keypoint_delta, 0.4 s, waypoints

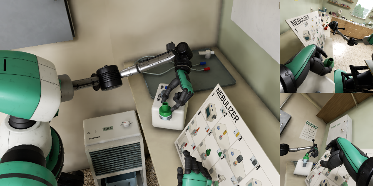R 78 675 497, -7 26 96, 27 -92 27, 29, tips 15 17 124, 15 77 125, 6 44 74, -10 40 66, -21 39 60. L 59 699 774, -64 63 -44, -55 1 83, 24, tips 15 -20 125, 15 -74 125, 6 -44 74, -10 -40 66, -21 -39 59. Base. Camera 867, -4 64 77, 100 7 0

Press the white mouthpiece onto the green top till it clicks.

R500500500501496501499505499t500500500i500500500m500500501r500501500l500500500 L500497500t500500500i500499500m500500500r500500500l500500500 B500500500
